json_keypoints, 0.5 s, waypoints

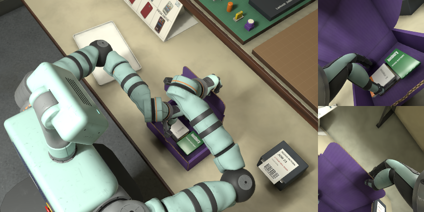R 508 -4 265, 24 1 -97, 97 4 24, 0, tips 12 33 103, 17 42 105, 2 43 105. L 424 50 73, 0 0 -100, -100 -5 0, 67, tips 13 1 105, 18 -79 105, 3 -79 105. Base. Camera -35 -471 1312, 31 42 -85, 81 -59 0
{"right": {"points": [479.3, -5.4, 381.5, 497.8, -4.9, 262.5, 517.3, -4.0, 267.2], "thumb": [12.5, 33.2, 103.5], "index": [17.2, 42.5, 104.7], "middle": [2.2, 43.1, 104.7]}, "left": {"points": [424.9, 49.5, 193.1, 380.9, 47.6, 73.2, 468.0, 51.6, 72.9], "thumb": [12.9, 0.6, 104.9], "index": [18.0, -79.1, 105.1], "middle": [3.2, -79.2, 105.1]}, "base": [0.0, 0.0, 0.000]}

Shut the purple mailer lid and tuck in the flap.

{"right": {"points": [479.2, -5.2, 382.0, 497.8, -4.6, 263.0, 517.2, -3.8, 267.7], "thumb": [16.1, 60.3, 88.8], "index": [16.1, 23.4, 93.8], "middle": [4.4, 32.6, 98.7]}, "left": {"points": [403.9, 97.3, 257.4, 351.2, 134.5, 150.0, 413.5, 103.5, 132.6], "thumb": [13.0, -7.8, 104.3], "index": [18.0, -70.3, 105.1], "middle": [3.2, -72.2, 105.1]}}
